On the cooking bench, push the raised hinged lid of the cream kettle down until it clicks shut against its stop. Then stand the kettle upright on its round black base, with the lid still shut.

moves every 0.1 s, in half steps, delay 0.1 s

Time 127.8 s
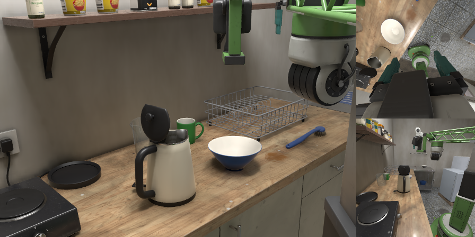C519 R591533547500600500600500494094e654504502

hold
R486504501500502500500
R462514506500506500495
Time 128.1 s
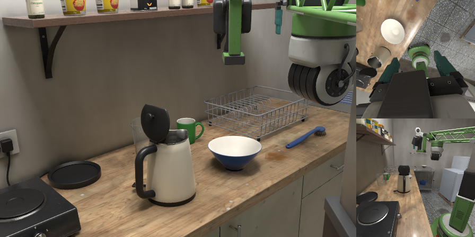C519 R591533547500600500600500494094e654504502

R435524510500508500500
R414530512502512499491e458502568
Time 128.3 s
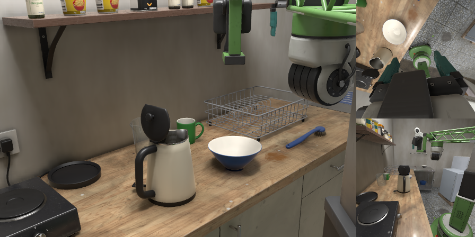C519 R585536548500600500600500492094e653503504

R404532512502514499500e450520591
R401534511502514499487e443518589
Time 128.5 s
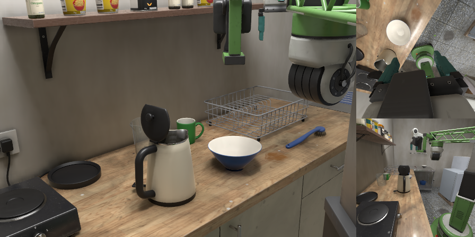C519 R576539549501600501599500487094e648503511

R401534505500514500500e436518583
R401534500501514502496e430516575
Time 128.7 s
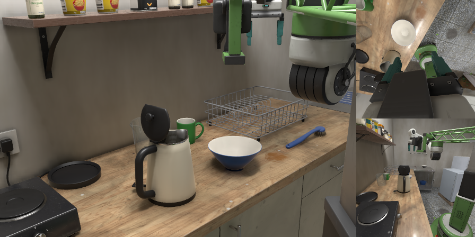C519 R565543550501600501598499482081e642505521

R400534496503514501500e427510565
R401532489502514499496e420514564
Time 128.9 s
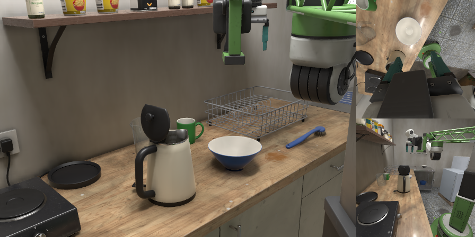C519 R554547550501600501597500476077e634506529

R401532483502516499500e417510556
R404534480503516501496e413516553
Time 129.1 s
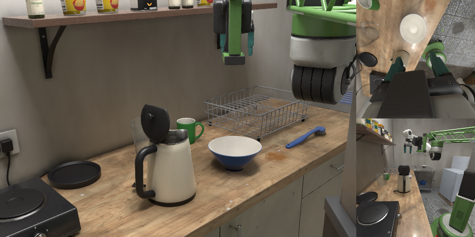C519 R544550549502600501596499471073e626507536

R405530471503516501500e411516548
R404530464501516502497e408514540
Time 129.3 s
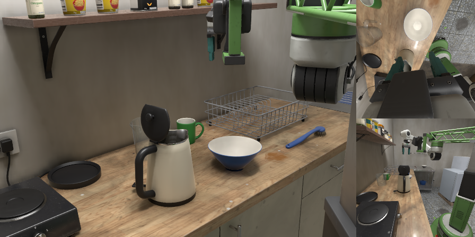C519 R533554546502600502594499465069e616509542

R407530459500516500500e407510532
R411528453500514500497e404508525
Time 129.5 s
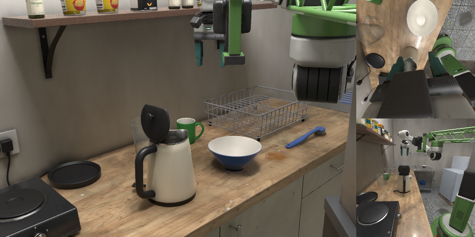C519 R526556543502600502592499461066e606510546

R415526447502514499500e404510518
R416526440503516501497e404510512
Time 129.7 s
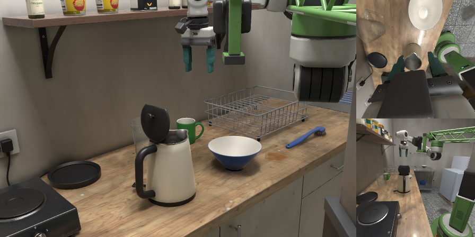C519 R514560537503600502589499455063e596511549

R419524435501516502500e404512508
R424522433501514502500e404510501
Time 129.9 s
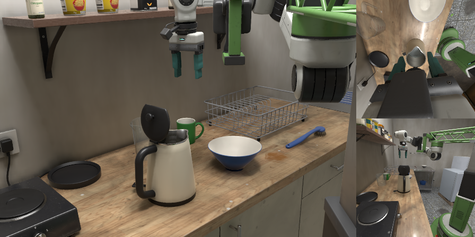C519 R505563530503600503586499449060e585512550

R427522428500514500500e403510495
R431520424502514499495e404506486
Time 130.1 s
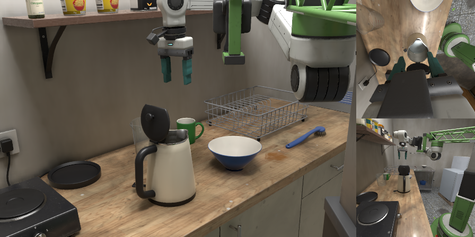C519 R496565523503600503584499445060e575513551

R434518420503514501500e407506481
R437516417501514502500e404520480
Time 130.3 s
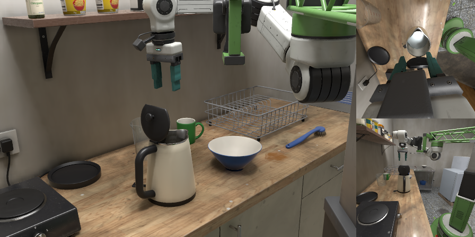C519 R489568515503600504580499441055e564514549

R454512437500510500500e425534489
R480506471e459538499
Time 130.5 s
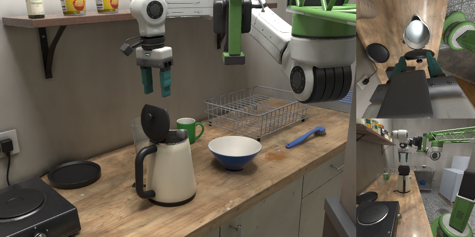C519 R483569506503600504577500437055e554516547

R498500494e487538510
R499500496500500500497e486538508
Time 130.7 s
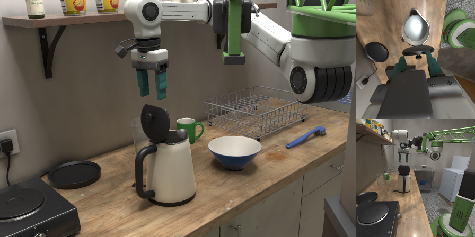C519 R481570504504600504577500436055e548520547

R479504468500504500500
R462510442500510500500
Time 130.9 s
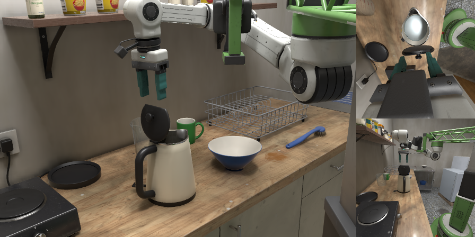C519 R481570503503600504576500435055e547524547

R462510442502510499500e437514471
R473506459e451528480
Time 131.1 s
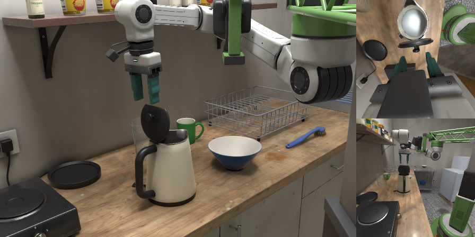C519 R476571496504600504574500432052e540524545

R486504480501502502500e472522489
hold
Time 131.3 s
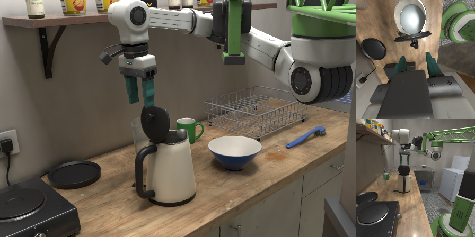C519 R474572493504600504573500431052e535527542

hold
hold
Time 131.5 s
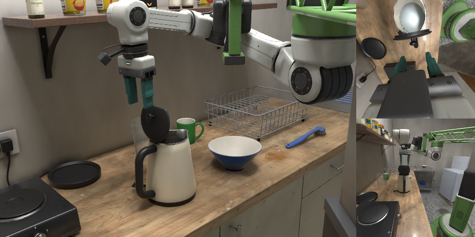C519 R473572493504600504573500431052e534528542

R512514515e521494511
R526528528e540490521
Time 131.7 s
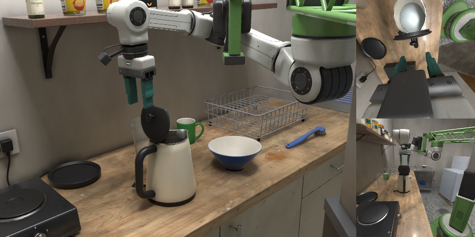C519 R473572493504600504573500431052e534528542

R535536540499500498500e547500527
R541536544502500495500
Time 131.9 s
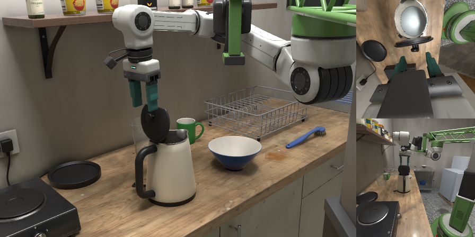C519 R477576497504600504573500431052e538527544

R551542553511500489500
R558548561518500485500
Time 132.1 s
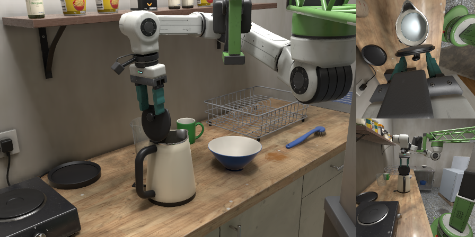C519 R480579500505600505573500431052e543528547

R556558560519500482500
R548564552519500482500e515496505
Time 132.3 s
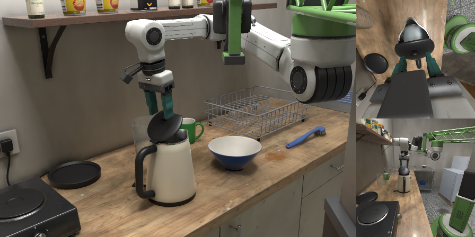C519 R488586508512598513573500431052e547529549

R535556536517500483500e500482496
R524538523514500486500e490484491
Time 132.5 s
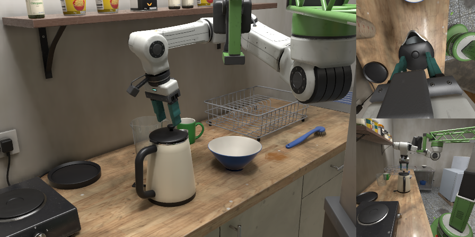C519 R493593514519596519573500431052e549529550

R511530513508500493500
R504526505
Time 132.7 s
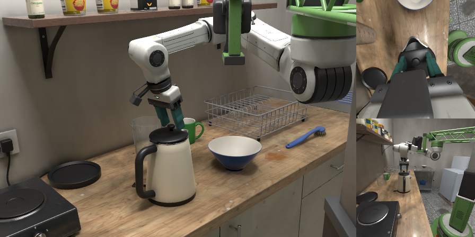C519 R495597516523594524573499431052e548527549

R500526500502500499500
R499526498
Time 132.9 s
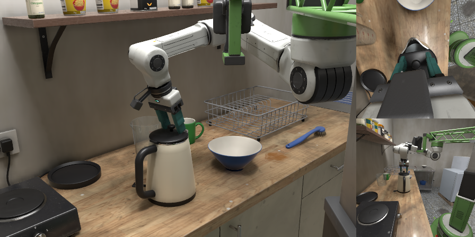C519 R495599516523594524573500431052e547528549

R499524498
R501500502
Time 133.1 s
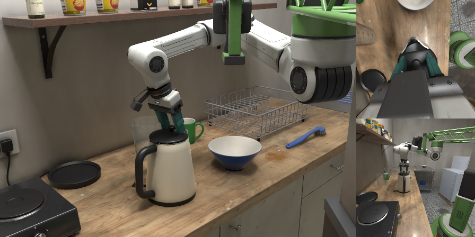C519 R495599516524594524573499431052e547528549

hold
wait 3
Re498508501
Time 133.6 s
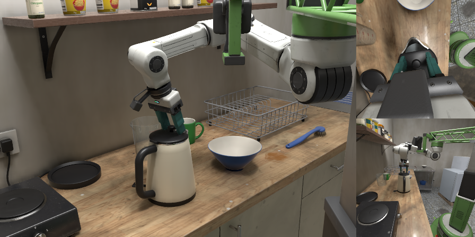C519 R495599516524594524573500431052e547528549

Re500524506
Re498536507
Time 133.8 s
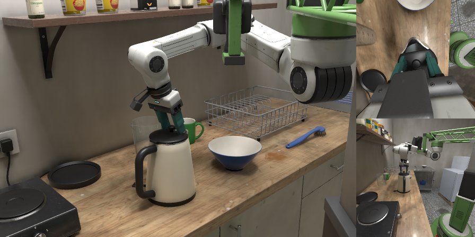C519 R495599516524594524573500431052e547529549

R499500498e496540506
R491490488499500503500e495528504
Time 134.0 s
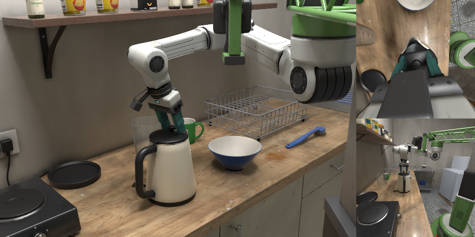C519 R495599516524594524573499431052e547533550

R482476477494500507500e493506498
R465478460491500510500
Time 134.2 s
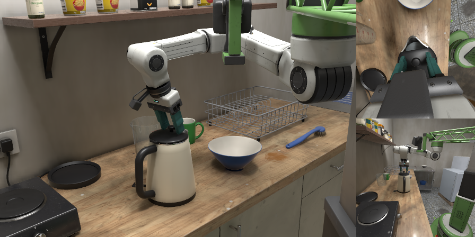C519 R494598515522595523573500431052e547536550

R448492445489500511500
R438504434487500511500
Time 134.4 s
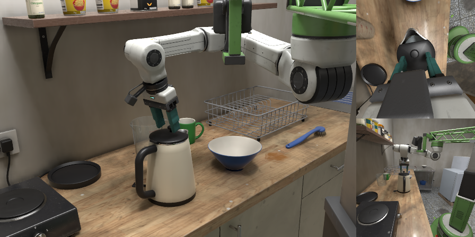C519 R489596510519596520573500431052e545536549

R437508432487500511500
R446522439
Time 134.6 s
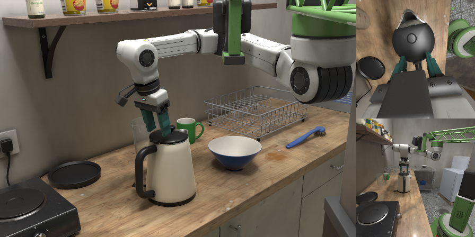C519 R483597503515598515573500431052e539537547

R458540452
R474548472504500499500
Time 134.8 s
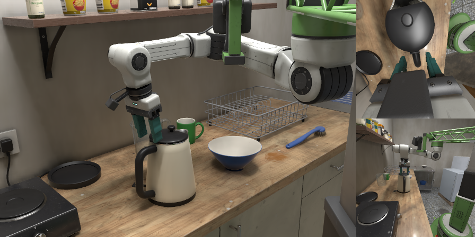C519 R477599497513598513573500431052e533539544

R489540487507500495500e472530483
R497524497e483528489
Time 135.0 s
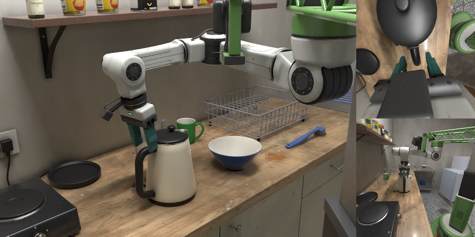C519 R475605494514598515573500431052e528542541

R500510500e494514496
Re500504500
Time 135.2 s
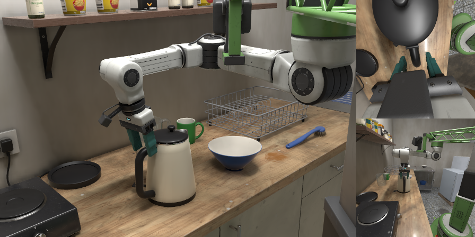C519 R474607494516597516573500431052e526545540

hold
R500498500
